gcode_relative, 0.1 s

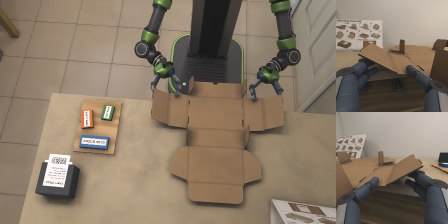R 521 -192 22, 98 22 5, 21 -97 10, 56, tips 0 -37 145, 12 38 146, -12 36 146. L 509 199 22, 99 -15 5, -15 -98 -10, 61, tips 0 40 145, 12 -40 147, -12 -38 146. Base. Camera 1063 -115 1193, -37 -5 -93, -10 99 -2

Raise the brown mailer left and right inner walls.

T1 G91 G1 X0.0 Y0.0 Z0.0 A0.0 B0.0 C0.0 S57.4
T1 M100 (thumb) 0.0 -1.3 -0.1
T2 G91 G1 X0.0 Y0.0 Z0.0 A0.0 B0.0 C0.0 S58.2
